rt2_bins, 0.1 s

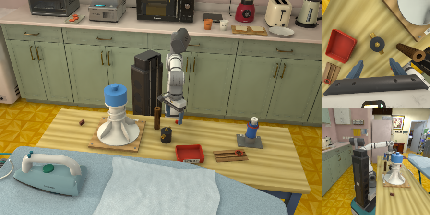R 218 -180 127, 0 -1 -100, -99 11 0, 78. Base. Camera 985 -1138 1028, -55 62 -57, 74 68 2

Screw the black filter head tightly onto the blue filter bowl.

0 128 128 128 128 128 128 75 131 128 120
